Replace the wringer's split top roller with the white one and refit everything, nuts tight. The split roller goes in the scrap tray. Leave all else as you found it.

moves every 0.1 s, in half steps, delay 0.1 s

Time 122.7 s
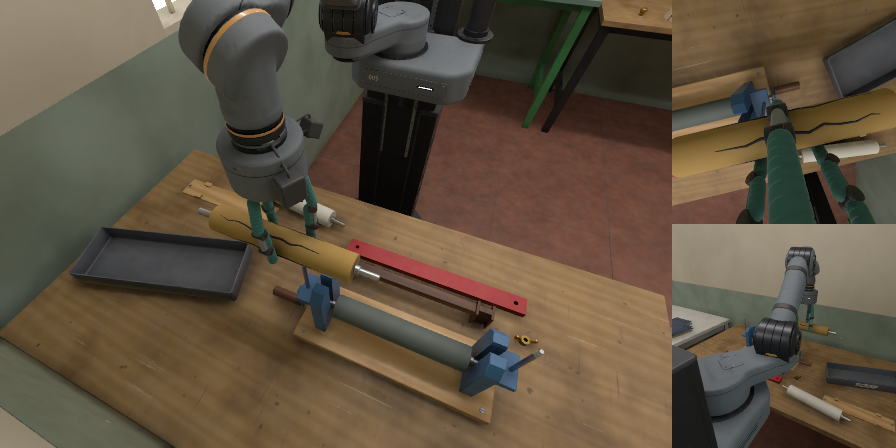C553 R477606327500600500401500489068e493522382

B500486500
hold
hold
hold
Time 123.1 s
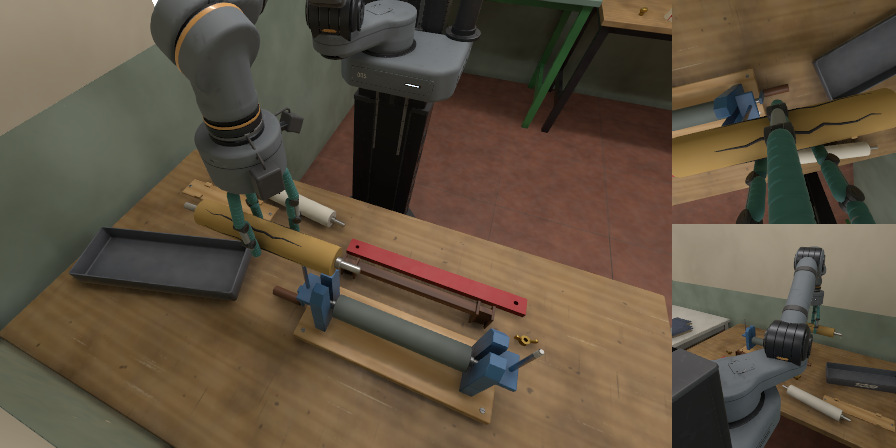C553 R472606329500600500401500489068e486522386

hold
hold
hold
hold
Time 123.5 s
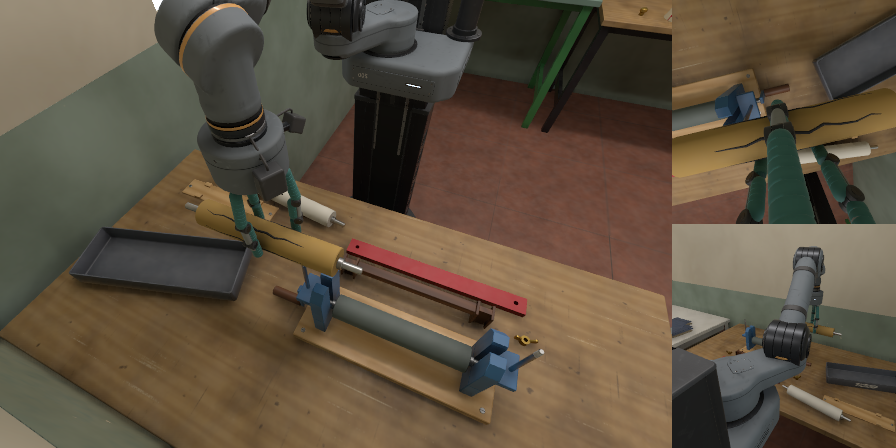C553 R472606329500600500401500489068e486522385

hold
R488486506
R470480511498498501500
R443488521496494500500
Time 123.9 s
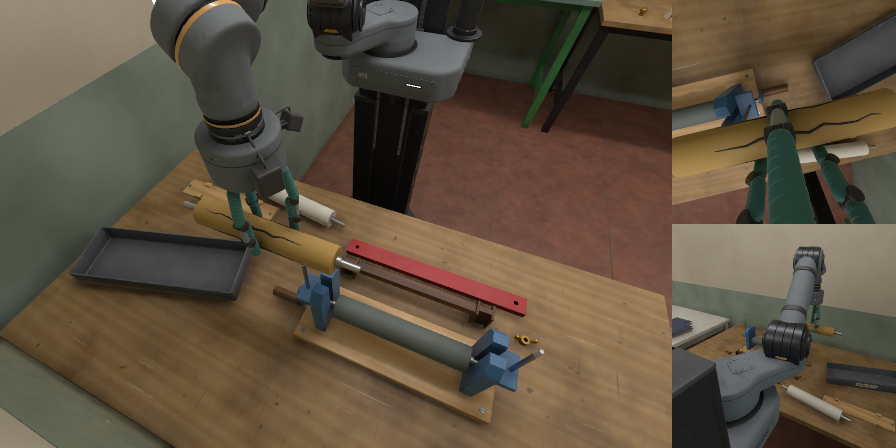C553 R471605329500600500401500489068e486522386

R420502528494492501500
R407510533494494501500
R403514535495494503500
R405516534495492503500
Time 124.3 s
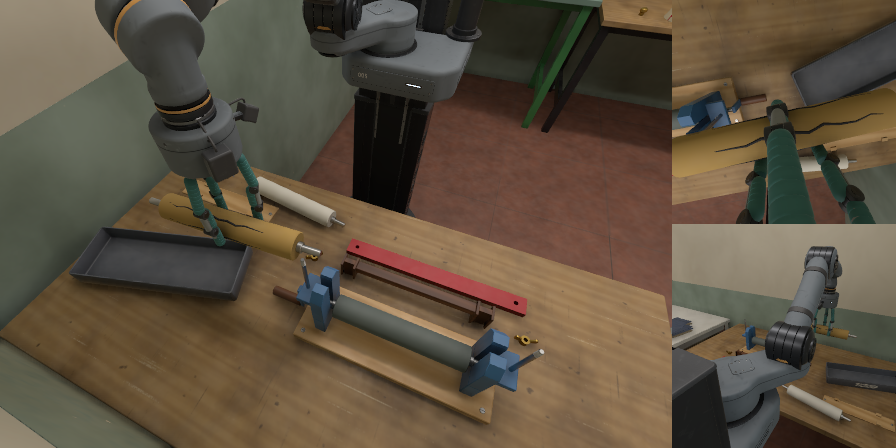C553 R453606335500600496401499483068e477522391

R405518534493492504500
R404518532493492504500
R403520535495492503500
R405524534495492503500
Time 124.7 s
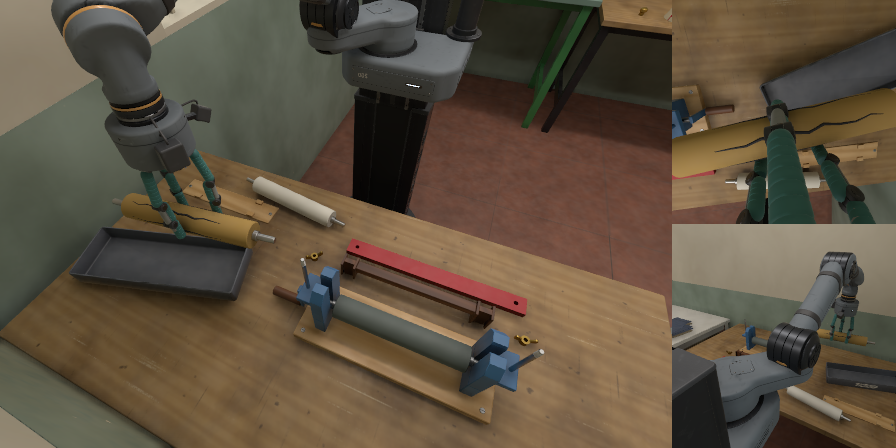C553 R432612342499600492403497476068e465525397

R408530532493492504500
R410538531493494504500
R416546530495494503500
R425558526496494505500
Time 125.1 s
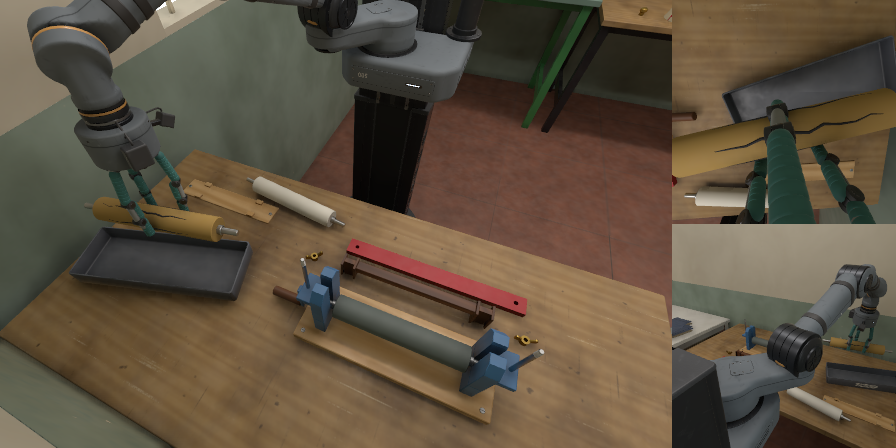C553 R411621349499599488405495471068e453533401

R436570520496496505500
R456576514496498502500e466568509
R472576508496498502500
R490560503
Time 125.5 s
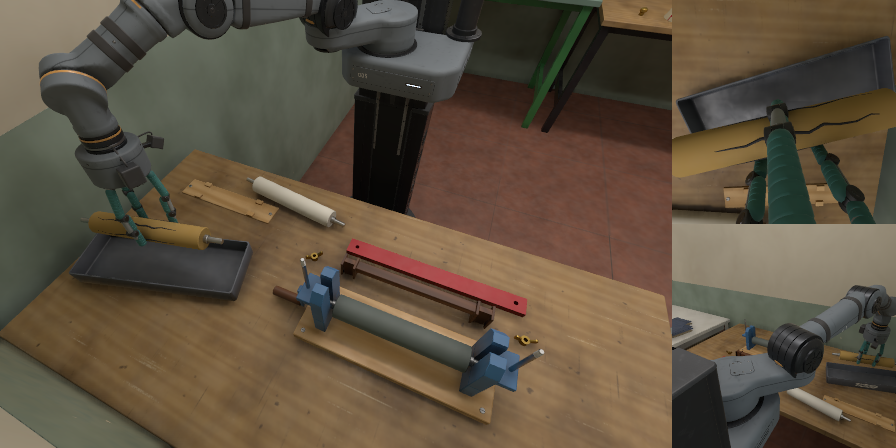C553 R399638353498599485406493467068e443547403

R500536500
R504512498
hold
R500494500
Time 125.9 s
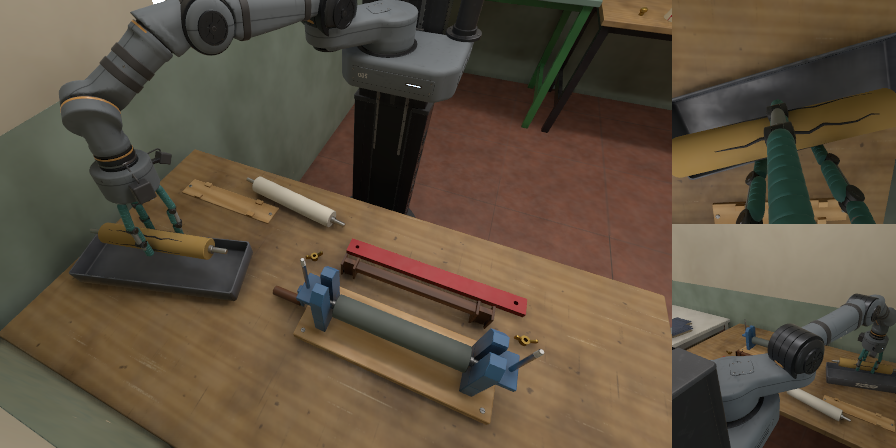C553 R398646353497599485406492467068e442554403

hold
R500498500
R502512499
R502530499
R501554497498498501500
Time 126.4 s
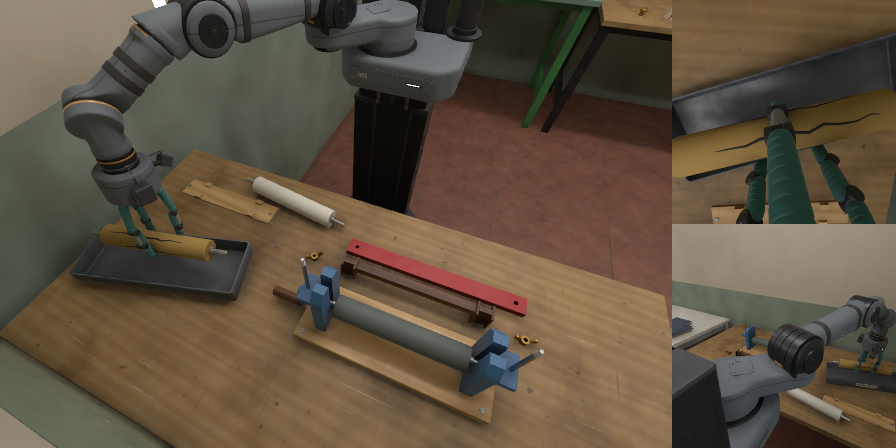C553 R398648353497599485406492467068e441555403

R501566497
R502556499
R500536500
R500522500
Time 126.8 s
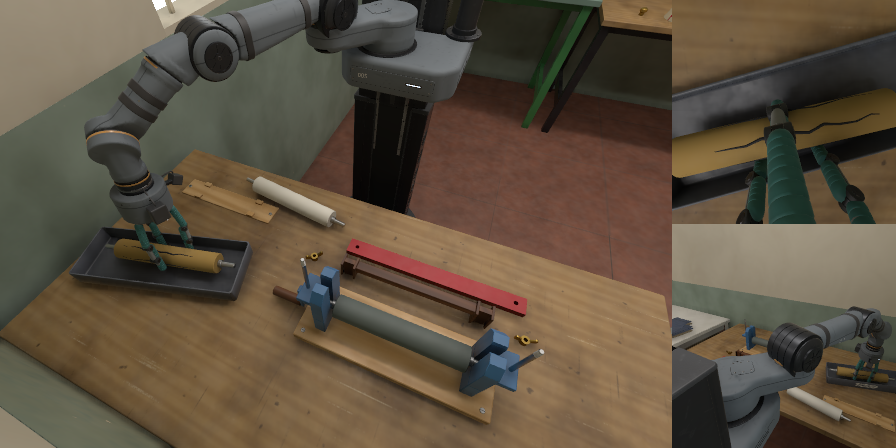C553 R398662353497599484406492466068e441565401

R500516500500500500500
hold
hold
hold
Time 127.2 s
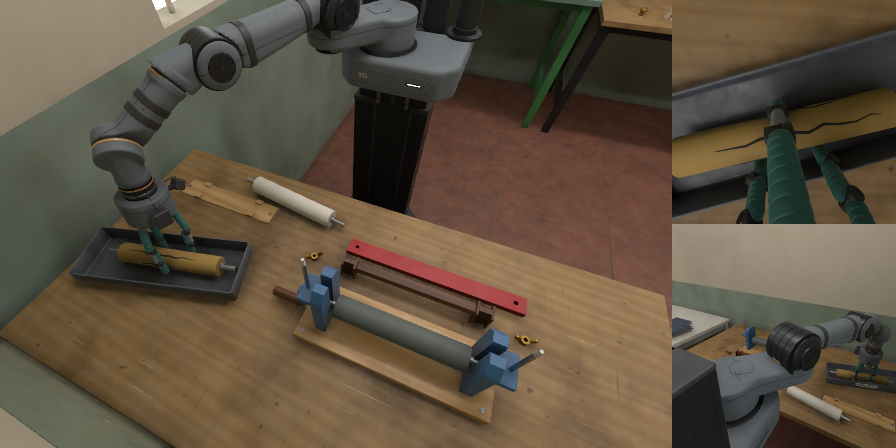C553 R398665353498599484406492466068e441570401

R500504500500500500516
hold
hold
hold
hold
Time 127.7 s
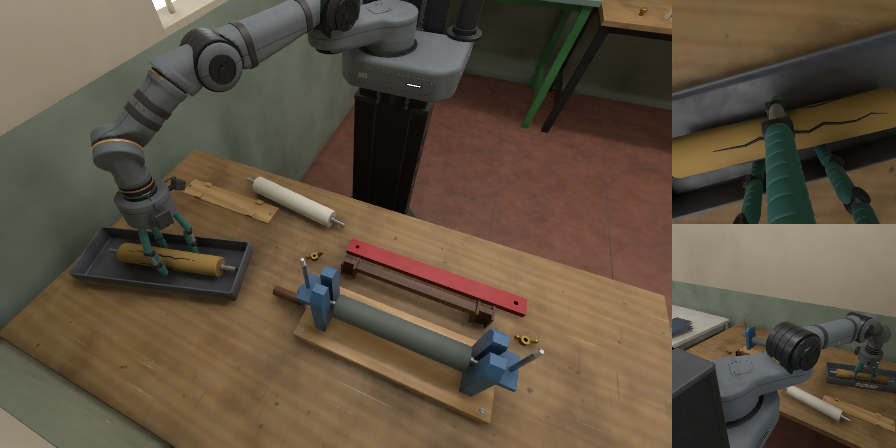C553 R398665353498599484406492466082e441570401

hold
R500498500
R502482504
R501462506500500500514
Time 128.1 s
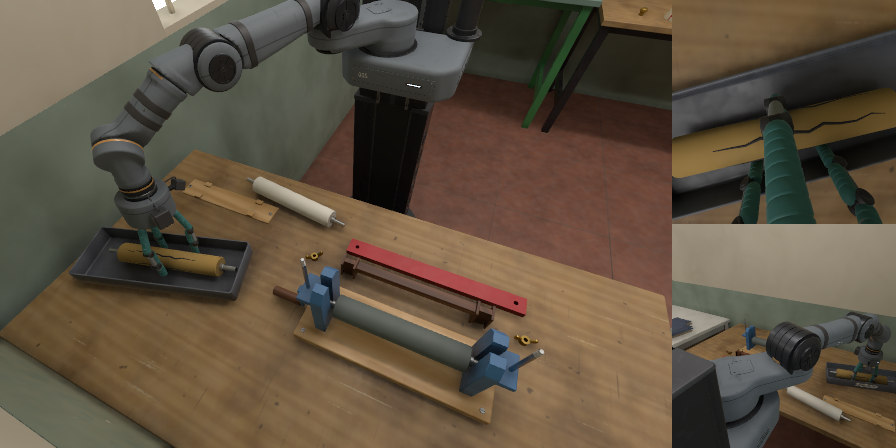C553 R398665353498599485406492466084e441570401

R503438510
R513426516502502499500
R541434531504506498500
R571454544505510497500e530406536
